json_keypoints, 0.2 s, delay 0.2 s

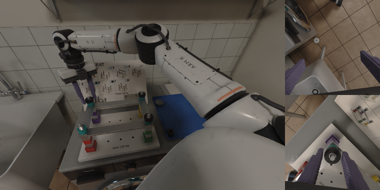R 607 -181 183, 0 0 -100, 0 -100 0, 43. L 400 240 286, 0 0 -100, -48 88 0, 128. Base. Head -46 37. Camera 130 -62 521, 56 -57 -60, -72 -70 0
{"right": {"points": [607.6, -180.8, 302.7, 607.0, -149.3, 182.8, 607.2, -212.3, 182.7]}, "left": {"points": [400.1, 239.9, 405.7, 364.3, 304.4, 285.6, 435.7, 174.8, 285.8]}, "base": [0.0, 0.0, 0.000], "head": [-0.799, 0.648]}

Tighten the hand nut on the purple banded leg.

{"right": {"points": [607.4, -181.2, 302.8, 583.8, -159.9, 182.9, 630.9, -201.7, 182.7]}, "left": {"points": [400.5, 240.0, 405.4, 364.7, 304.6, 285.3, 436.1, 174.9, 285.6]}}
